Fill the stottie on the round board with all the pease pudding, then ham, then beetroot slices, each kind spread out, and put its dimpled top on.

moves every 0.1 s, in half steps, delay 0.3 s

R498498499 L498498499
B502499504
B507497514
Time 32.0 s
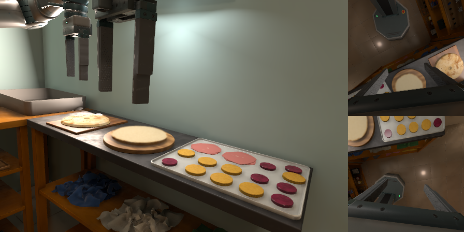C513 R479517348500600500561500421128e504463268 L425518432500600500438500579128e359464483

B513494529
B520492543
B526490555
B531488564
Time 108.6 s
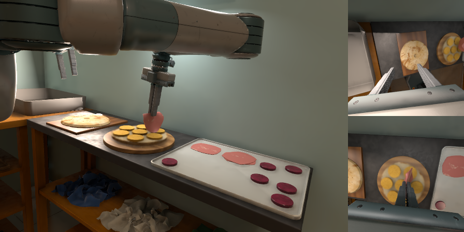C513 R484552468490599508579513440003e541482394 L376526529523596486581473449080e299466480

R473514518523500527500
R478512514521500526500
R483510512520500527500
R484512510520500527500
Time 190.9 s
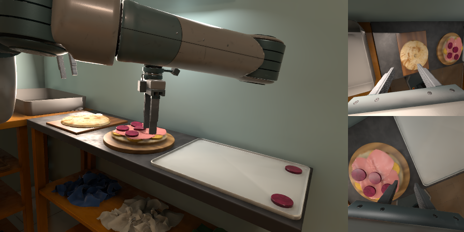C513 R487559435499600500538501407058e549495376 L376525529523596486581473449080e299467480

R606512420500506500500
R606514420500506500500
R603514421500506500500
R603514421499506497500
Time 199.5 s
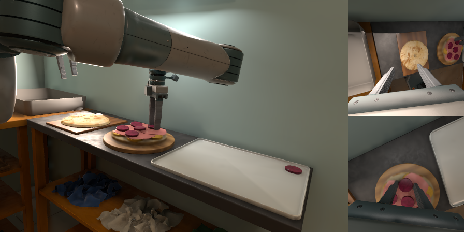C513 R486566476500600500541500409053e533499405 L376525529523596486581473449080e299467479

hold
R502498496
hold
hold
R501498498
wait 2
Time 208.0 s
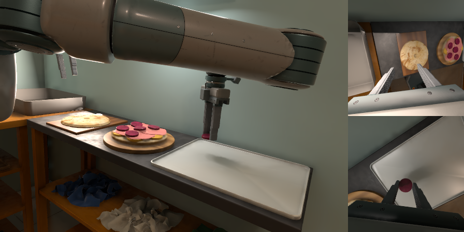C513 R537561440500600500528500404046e553495358 L376525529523596486581473449080e299466480

R365494539499492502500
R368498538
R378510536501494503500
R394522531
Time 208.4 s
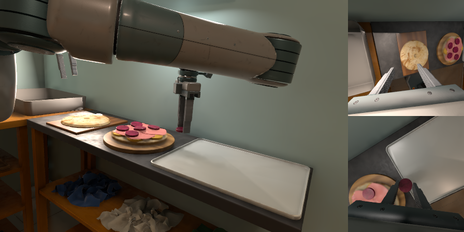C513 R512559448501600500532500405046e550496372 L376525529523596486581473449080e299466480

R431536518500496500500
R467542508
R491532500
R498516499502500501507
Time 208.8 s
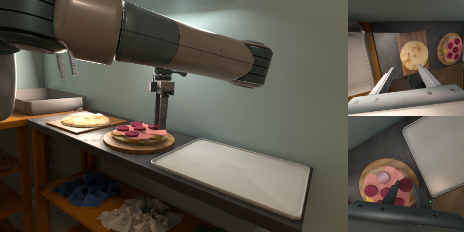C513 R490560455500600500536500407046e543499388 L376526529523596486581473449080e299466480

hold
R501500498
hold
hold
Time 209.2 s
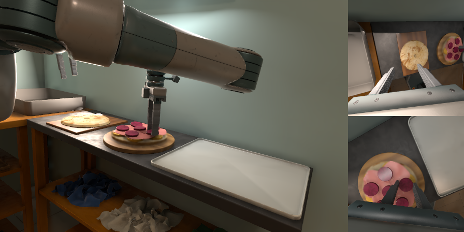C513 R486566456500600499536499407048e541502391 L376526529523596486581473449080e299466480

hold
hold
hold
R502498496
hold
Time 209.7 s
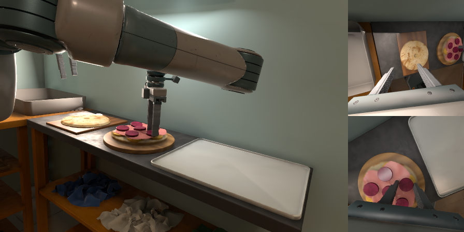C513 R486566456500600500536500407053e541502391 L376526529523596486581473449080e299466480

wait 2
R499472497
R492450503502498501504
R464440525505490504500
R431452546507480508506
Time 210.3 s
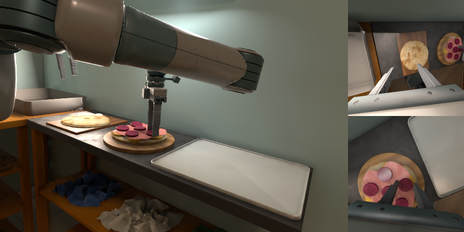C513 R486566456500600500536500407053e541502391 L376526529523596486581473449080e299466480

R403470566511472510500
R392484576514468511504
R386490578514466511500
R386494578516466512505e440510573 L500500496
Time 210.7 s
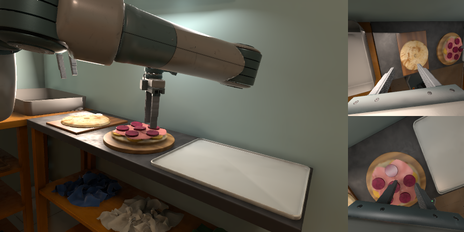C513 R481558459498600502541503409061e539499395 L376525529523596486581473449080e299466480

R385494577516468512500e436510571 L505518494498500499500
R387494576516468512504e433508570 L509542491497500496500
R387494576514468511500 L516572490
R387494576516466512506 L520592487496500494500
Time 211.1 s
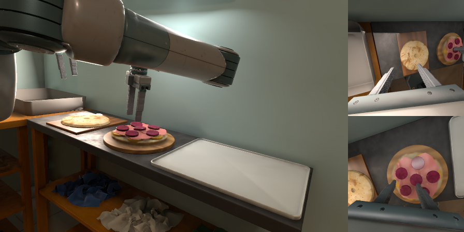C513 R462556473490599509557513419070e530500408 L376526529523596486581473449080e299466480

R385492576516468512500 L522606486496500494500
R391492574516468512500 L523606485497498492500
R406492561513474511500 L521588488498498495500
R428494547511478510500 L516566490498498495500
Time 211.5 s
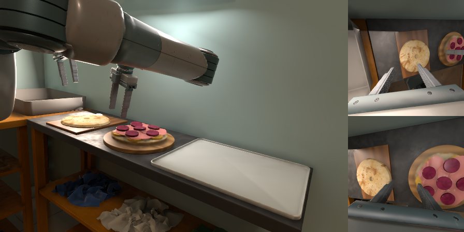C513 R443555486481597514571523433080e518501420 L378536528525596484581470449080e299471481

R458496526 L511536492499500497500
R481498511 L505516494
hold
hold
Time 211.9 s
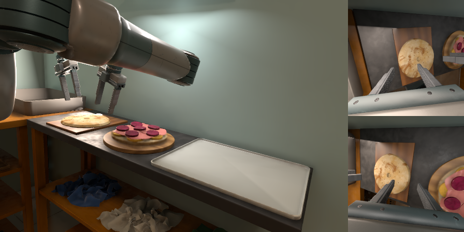C513 R426555498472595517579532448080e506503429 L381553526528594482580466450080e299480482

hold
hold
hold
L504496497
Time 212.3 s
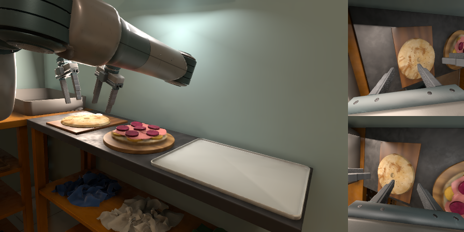C513 R423555500471594518580534450080e504504430 L382555526529594482580466450080e299482482

hold
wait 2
R497518501 L505518494503500504500
R492540503 L511542492505500509500
R488564506 L514566489507500512500e529512510
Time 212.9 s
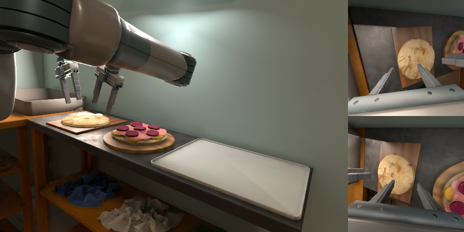C513 R423555500471594518580534450080e504504430 L382555526529594482580466450080e299482482

R488572507 L516574490509500513500e534516512
R488568506 L516568490508500511500
R489558504 L514556489
R490544502 L521534484
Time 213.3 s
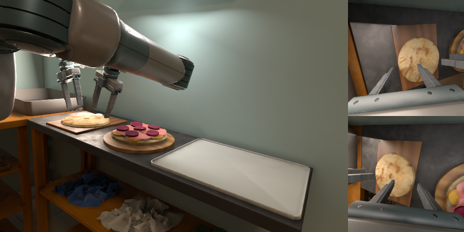C513 R422562501471594518580534450080e503507430 L384563525524596484581471450080e301483482

R493532501 L527516480
R496516500 L536502475
L539498474
R501498498502500501500 L539498474
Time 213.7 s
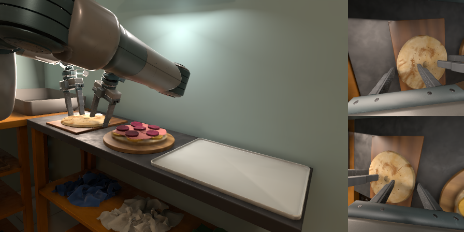C513 R420571502471594518580534450080e500513430 L386572524521597487582475449080e305486484

R504494497503500504500 L535498475
R504488495505500507500 L522498482
R507484495506500510490 L512496490
R507482495509500513500
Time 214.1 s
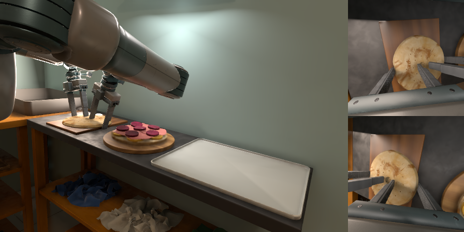C513 R419574502471594518580534450080e500514430 L392572520521597487582476449080e308486484

R507482495510500516489
R505484494511500519500 L498498499
R505486494511500519487
R505488494513500520500 L496498500
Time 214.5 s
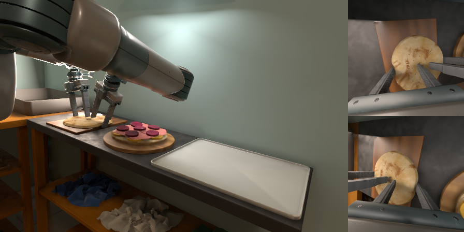C513 R420571502465591522577541452060e503515427 L395572518521597487582476449080e309486485

R507488495513500520488 L496498500
R504492495513500520500
R504494495509500518490 L495496502
R505498494507500512500 L481494511498500495500
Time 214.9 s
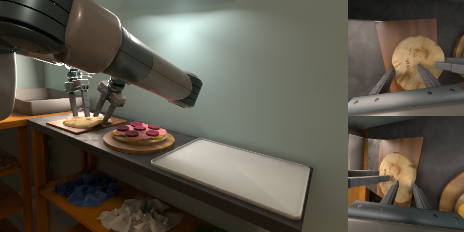C513 R421569501455585528572553455036e509519422 L394572518521597487582476449080e309486485

R508502493504500506488 L465492521494500490500
R509506491 L454492526491500487500
R508508493 L455492525491500487500
L467494517494500490500
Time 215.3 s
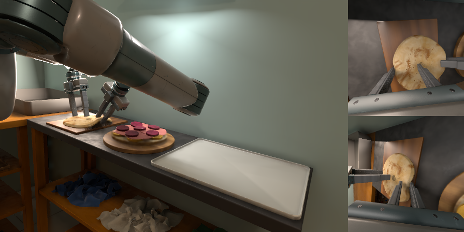C513 R422569500448579532567562458015e514523416 L392572520522597487582474449080e308486485

hold
hold
R502498496500500500493
hold
